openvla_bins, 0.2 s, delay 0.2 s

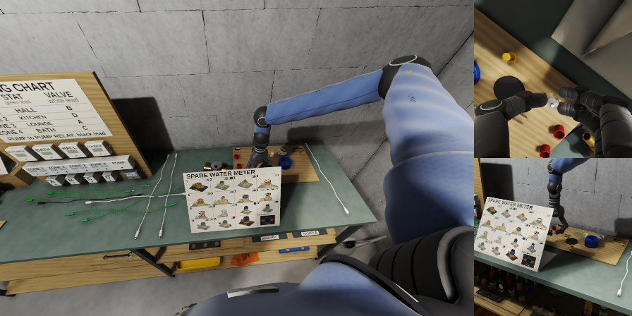R 112 81 965, 0 69 73, -80 43 -41, 16, tips 0 -20 158, 15 17 160, -15 18 160. Base. Head -16 46. Camera 824, 0 -69 -72

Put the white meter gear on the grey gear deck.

94 116 126 128 130 130 25 128 128 128 128 128 128 128 128 128 128 128 128 128 128
